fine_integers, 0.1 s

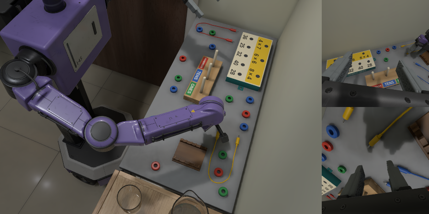R 628 -7 67, 5 37 -93, -51 -79 -34, 48. L 482 302 334, 84 -25 -48, -38 -91 -18, 94. Camera 629 -547 974, -19 49 -85, 93 38 1
62806,-720,6660,-26583,7480,680,4848,48159,30221,33416,25835,-6596,15765,9400

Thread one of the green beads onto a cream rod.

66427,-4980,6158,-28706,2546,-3825,4848,48159,30226,33415,25835,-6601,15763,9400
